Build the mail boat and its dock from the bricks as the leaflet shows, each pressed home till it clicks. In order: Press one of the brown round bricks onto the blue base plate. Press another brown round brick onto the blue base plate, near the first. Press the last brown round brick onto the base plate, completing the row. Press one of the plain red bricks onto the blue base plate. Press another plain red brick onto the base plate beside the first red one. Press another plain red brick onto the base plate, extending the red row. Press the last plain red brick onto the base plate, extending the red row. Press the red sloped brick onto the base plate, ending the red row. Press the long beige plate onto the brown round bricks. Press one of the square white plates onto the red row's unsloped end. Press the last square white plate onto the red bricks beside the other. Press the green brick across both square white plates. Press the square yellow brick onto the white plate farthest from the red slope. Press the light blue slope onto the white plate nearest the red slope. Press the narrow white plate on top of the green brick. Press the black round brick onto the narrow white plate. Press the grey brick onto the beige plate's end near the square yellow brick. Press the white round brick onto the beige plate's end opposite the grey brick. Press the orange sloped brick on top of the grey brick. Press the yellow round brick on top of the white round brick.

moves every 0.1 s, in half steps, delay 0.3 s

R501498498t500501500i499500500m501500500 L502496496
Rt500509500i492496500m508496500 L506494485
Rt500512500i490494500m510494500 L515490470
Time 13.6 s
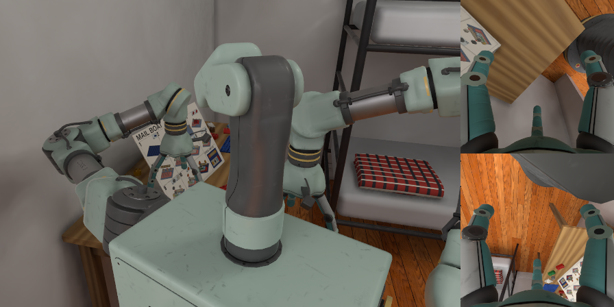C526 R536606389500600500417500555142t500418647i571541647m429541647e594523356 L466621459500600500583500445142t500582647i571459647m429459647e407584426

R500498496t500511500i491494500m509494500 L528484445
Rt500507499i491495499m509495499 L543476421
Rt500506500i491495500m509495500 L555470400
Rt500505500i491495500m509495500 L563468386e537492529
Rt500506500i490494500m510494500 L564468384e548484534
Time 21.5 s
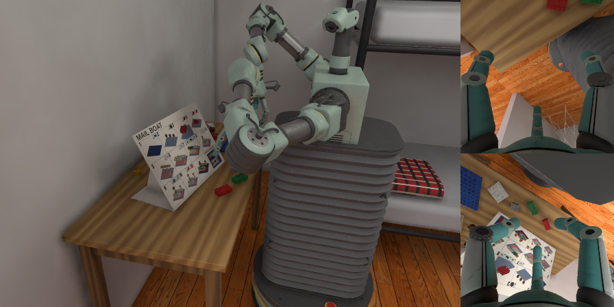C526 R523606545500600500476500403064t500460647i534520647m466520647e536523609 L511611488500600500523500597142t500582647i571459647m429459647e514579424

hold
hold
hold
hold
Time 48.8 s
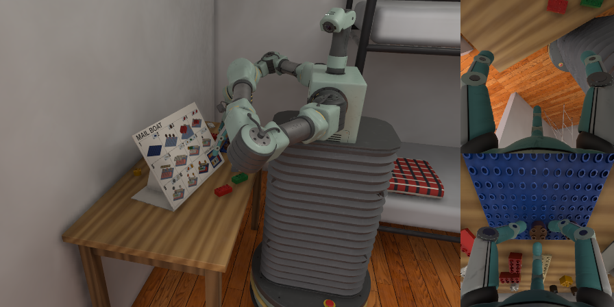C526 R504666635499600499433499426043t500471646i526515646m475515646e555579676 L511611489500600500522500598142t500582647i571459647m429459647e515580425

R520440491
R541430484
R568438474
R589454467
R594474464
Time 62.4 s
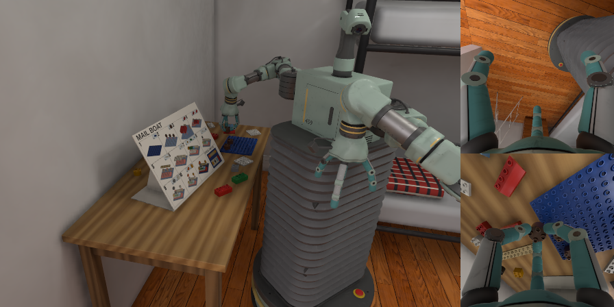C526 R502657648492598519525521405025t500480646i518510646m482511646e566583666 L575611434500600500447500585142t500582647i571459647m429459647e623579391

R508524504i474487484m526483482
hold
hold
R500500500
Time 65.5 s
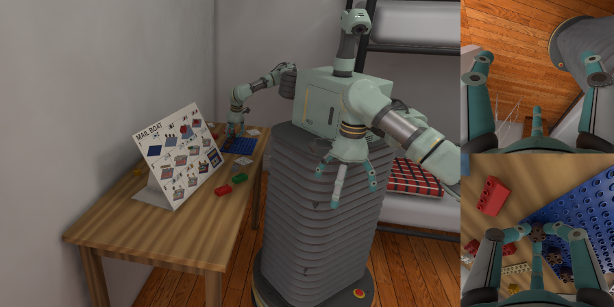C526 R508668651492598520523521405025t500480646i518510645m482510646e574590665 L575611434500600500447500585142t500582647i571459647m429459647e623579391

Rt500521489i475486483m527486482
hold
hold
R502504502t500511496i486493494m514492493
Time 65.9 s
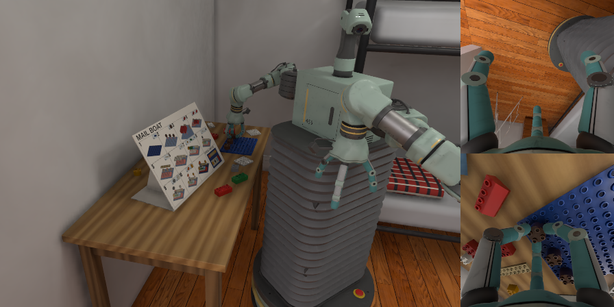C526 R508668650492598519523521405025t500479645i518509645m482509646e574590665 L575611434500600500447500585142t500582647i571459647m429459647e623579391

R502498502t500501500i500500501m500500501
R500496502t500499500i501501500m499500500
R500496502t500498500i502501500m498501500
Rt500497500i502502500m498501500
Rt500495500i504503500m495503500
R502494500i505504500m495504500
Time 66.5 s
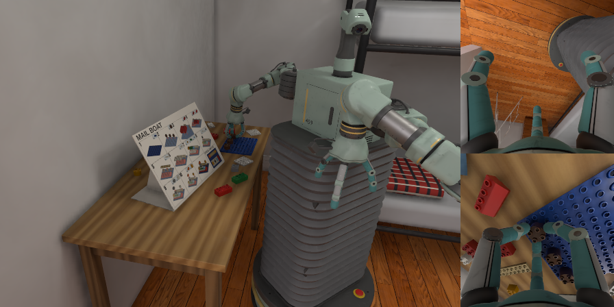C526 R508668650493598519523520405029t500477646i519510646m480510646e574589666 L575611434500600500447500585142t500582647i571459647m429459647e623580391

Rt500497501i504503501
R502492500
R502490500
R502488500t500499500e502498500
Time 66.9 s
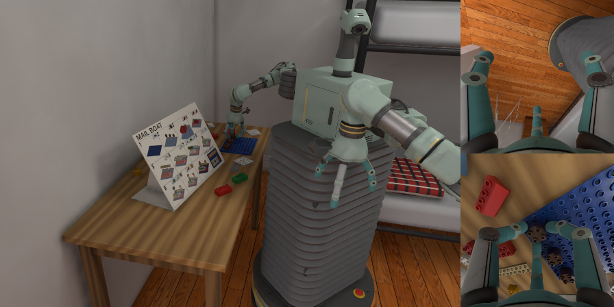C526 R507668651493598519523520405038t500472646i523513645m476513646e573589666 L575611434500600500447500585142t500582647i571459647m429459647e623579391

R502488500e502498500
R502490500e504502500
hold
hold
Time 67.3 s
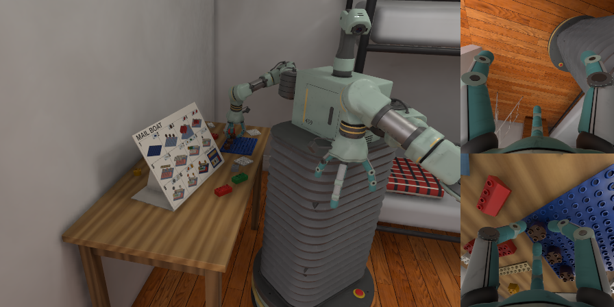C526 R508667651493598519523520405043t500471647i525514646m474515646e574588666 L575611434500600500447500585142t500582647i571459647m429459647e623579391

hold
R500476502t500495500i504503500m496502500
R494456508502500500500t500487500i512507500m489507500
R472438528506502500500t500480500i518511500m482510500e478462504
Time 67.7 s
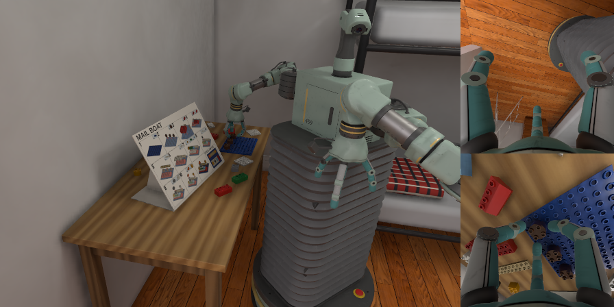C526 R508666651493598519523520405043t500470646i525514646m474515646e574589666 L575611434500600500447500585142t500582647i571459647m429459647e623580391

R447434553510506500500t500483500i516509500m484509500e462466507
R415446581514508500500e432476505
R393460601516510500500t500496500e414490503
R382472614518510502500i502501500e400498499
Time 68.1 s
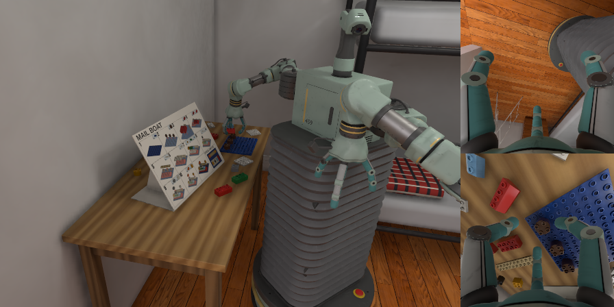C526 R506660653493598520522522405074t500454647i539522647m461522646e573585666 L575611434500600500447500585142t500582647i571459647m429459647e623579391

R376478620520512502500e390508493
R376482620522512502500e384510488
R376482620522512502500e380510482
R380484616522510504500e380506476
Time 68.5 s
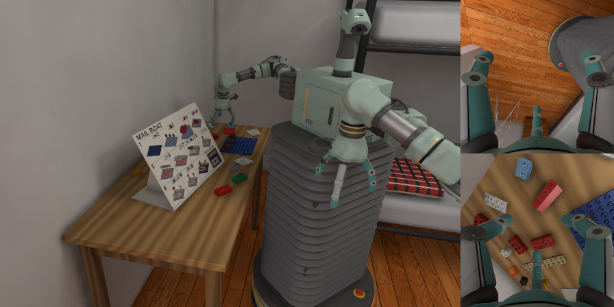C526 R489654668494596529517529406089t500448647i545526647m454526646e562582666 L575611434500600500447500585142t500582647i571459647m429459647e623579391

R387484612522510504500e382506470
R397488599520508504500
R409494589518508504500
R425504573516506504500
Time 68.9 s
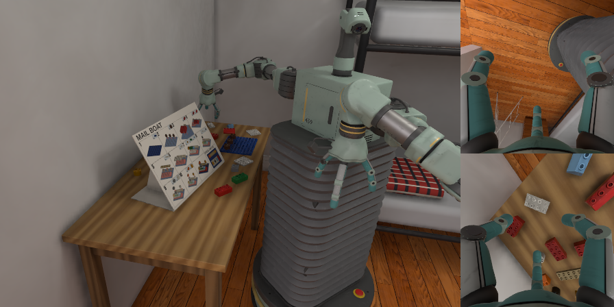C526 R470651687496592539511539409089t500447647i546526647m454526646e543584664 L575611434500600500447500585142t500582647i571459647m429459647e623579391

R441514559512504504500
R463520541510502502500
R478522524506502502500
R492516512
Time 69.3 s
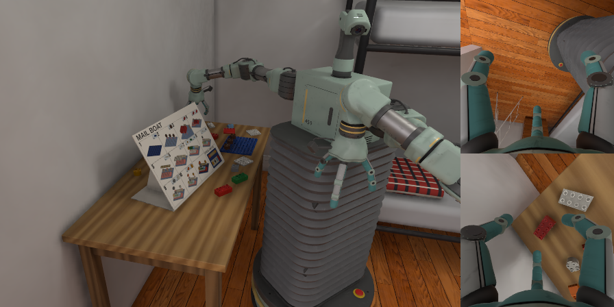C526 R455651701497589546507547412089t500447647i546526647m454526646e526584658 L575611434500600500447500585142t500582647i571459647m429459647e623580391

hold
hold
hold
hold
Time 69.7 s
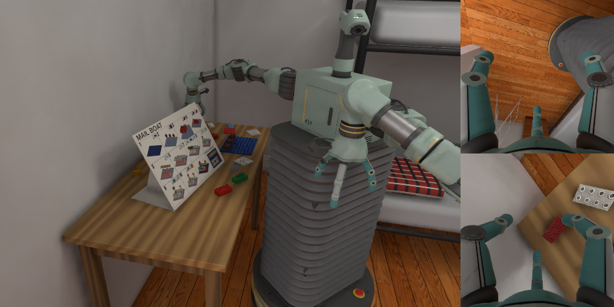C526 R451655705497587549506549413089t500447647i546526647m454526646e517584654 L575611434500600500447500585142t500582647i571459647m429459647e623580391

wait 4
R502514498500498500500
R504532498
R504548498502498502500
R504550500502498502500
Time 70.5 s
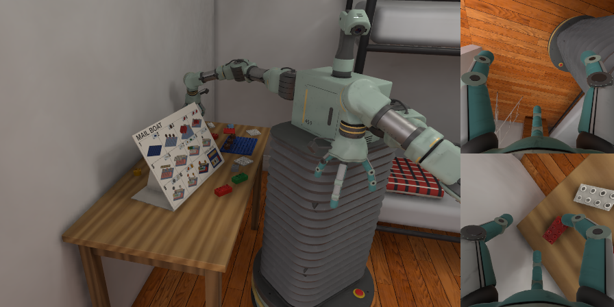C526 R451655705497587549506550413089t500447647i546526647m454526646e517584653 L575611434500600500447500585142t500582647i571459647m429459647e623580391

R502542500
R502532500
R502518500
hold
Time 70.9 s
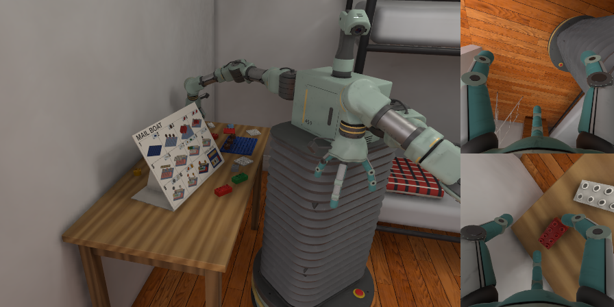C526 R451663705496586550506550414089t500447647i546526647m454526646e515585652 L575611434500600500447500585142t500582647i571459647m429459647e623580391

hold
Rt500504500i496498500m504498500
Rt500512500i490494500m511494500
Rt500512500i490494500
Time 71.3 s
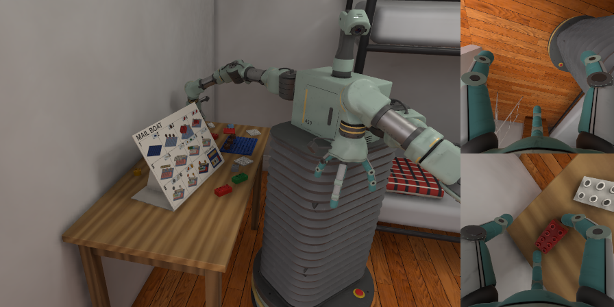C526 R451666705496586550506550414089t500447647i546526647m454526646e513585651 L575611434500600500447500585142t500582647i571459647m429459647e623580391

Rt500511500i490494500m510495500
Rt500504499i493496499m507496499
Rt500510497i483491495m517491496
Rt500517494i472486490m528486490
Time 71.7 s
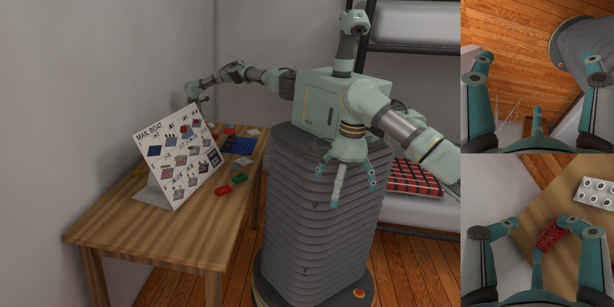C526 R451666705496586550507550414070t500459647i538521647m462521646e513585651 L575611434500600500447500585142t500582647i571459647m429459647e623580391

Ri472487490m528487490
Rt500505498i478494493m522493493
Rt500487505i499510503m502504501
Ri499513503m503505501
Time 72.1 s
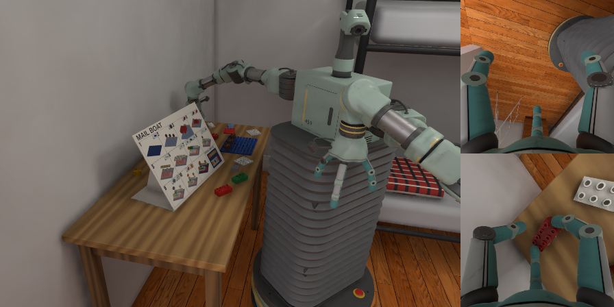C526 R451666705496586550507550414050t500474642i534511645m465513645e513585651 L575611434500600500447500585142t500582647i571459647m429459647e623580391

Ri499512503m504505502
Ri497507501m505505501
Ri495504500m505506501
Rm505507500
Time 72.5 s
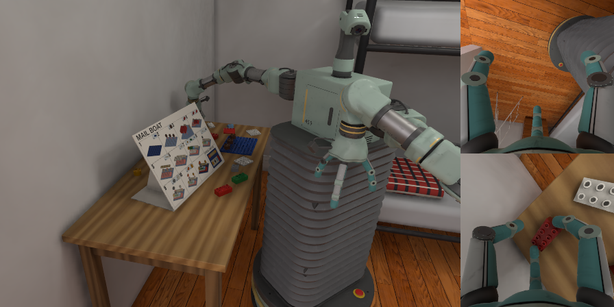C526 R451666706496586550506550414060t500465646i535518647m464514646e513585651 L575611434500600500447500585142t500582647i571459647m429459647e623580391

Ri493500499m505507500
R502496498i492499499m506508500e494494496 L502494500e500494500
R502484498i492498498m506508500e494482496 L502482500e500484500
R502466498i491497498m507509500e494466496 L502464500e500466500
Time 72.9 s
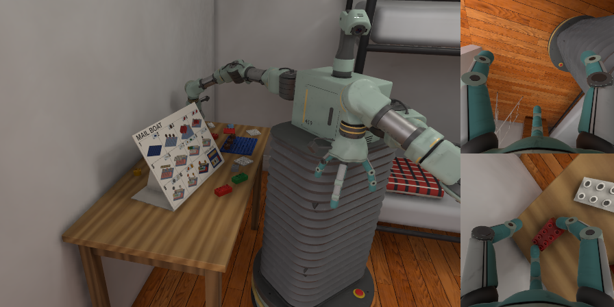C526 R451666706495586550506550414062t500464646i536523648m465515647e513585651 L575611434500600500447500585142t500582647i571459647m429459647e623580391

R502446498i490496498m508508499e498452498 L502446500e498450500
R504430498m509503498e504444502 L504432500e498436500
R504430498i490497498m510499498e502442502 L504434500e498438500
R504434500i490497498m512498498e500442500 L504438500e498440500
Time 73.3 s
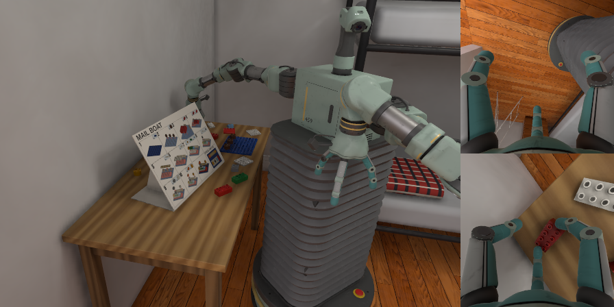C526 R451663705496586550506550414064t500464646i535522647m465524648e513583651 L575608434500600500447500585142t500582647i571459647m429459647e623578391

R504440500m513496497e496444498 L504442500e498444500
R502440500m513495497e496444496 L502442498e498444500
R502446498i490499498m514494497e492444496 L502446498e500446500
R502456498m515493496e490450492 L502460498e502456500
